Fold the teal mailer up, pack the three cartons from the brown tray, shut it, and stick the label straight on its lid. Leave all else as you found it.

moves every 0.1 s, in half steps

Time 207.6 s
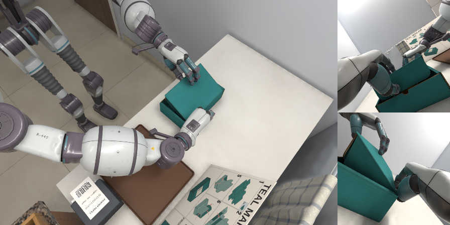C563 R532693341539582541557443559000t520552652i529563654m507561653e395623300 L515675376548576456443565551042t521474654i530411654m506411654e428677516

Lt501498500i500501501m500501500
hold
Lt501498499i500501500
L500502500502500501500m500501500
L502504499509500511500e540480505
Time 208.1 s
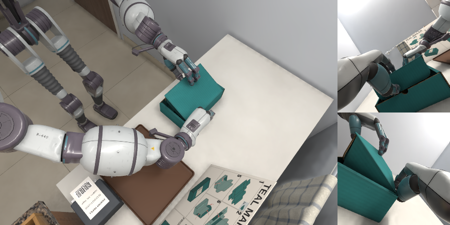C563 R532693341539582541557443559000t520552652i529563654m507561653e395623300 L515675377549576456444565551042t521473653i530411655m506411655e427677516

L502506499517500520500
L497504503521500523500t500497500
L488504507517500520500t500497500
L481502509514500516500t500497500m500502500
L478500510512500516500
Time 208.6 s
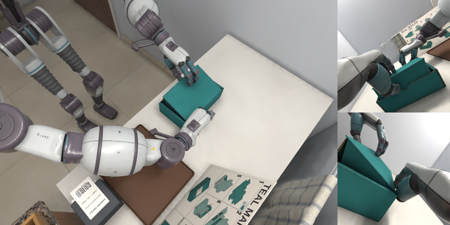C563 R532693341539582541557443559000t520552652i529563654m507561653e395623300 L513677378536588468435548559040t522471653i530411655m506411655e440671517

L484500506515500519500t499500500
L493500502520500524500t499501500
L501504498525502528500m500502499
Rt503514495i500490496m500498499 L502506499525502528500t500501500e562470464
Rt502506498i500495498m499500500 L501508498525500528500
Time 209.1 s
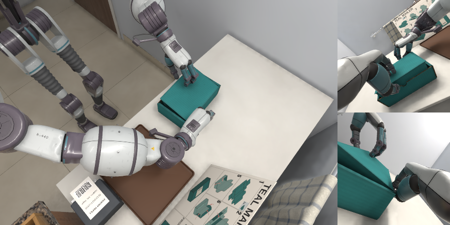C563 R532693341539582541557443559000t520552652i530563654m507561653e395623300 L510678380516598485428522566040t521472653i530412655m506412654e452665511

Rt501498500i501500500m499502501 L502512501523500527500m501502499
Rm499502501 L500516500519500522500
L500522500513500514500m501500500
L500516500509500507500m500499501
Rt501504499i499497499m500499500 L500506500503500503500m499498501
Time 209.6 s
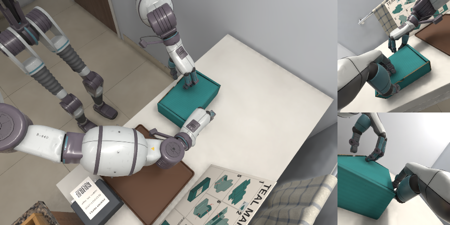C563 R532693341539582541557443559000t520549652i531564655m505563654e395623300 L509682380501600499426501567040t521472653i530411655m507413654e458663504

Rt502513495i499491496m501496498
Rt502515495i499490496m501495498 L500504500
Rt501507498i500495498m501498499
Rt501498500i500501500m500501500
R501496498m500501500 L500502500t500499500i500502500m500502500
R499474489498498501500 L500492500t500496500i500505500m500505500
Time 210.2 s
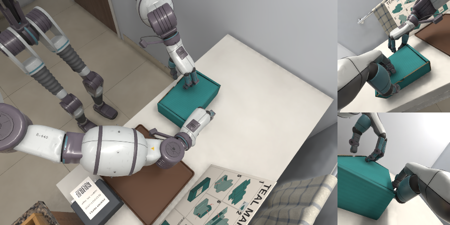C563 R532693340539582541557443559000t520550651i531565654m506563653e395623299 L509682380500600500426500567039t521471653i529412655m506413654e459663503

R493448479495500505500 L500480500
R485428479491512508500 L502470501i500502500m500501500
R474430488490524512500 L502470501t501491499i500505499m500502499
R465442500491532508500t500496501i500504501m500505501 L504476499500504500500t500499500i500503500m500503500
R460458507495534503500t500488501i500513501m500514501 L511482497499508498500t500497500i500505500m500505500
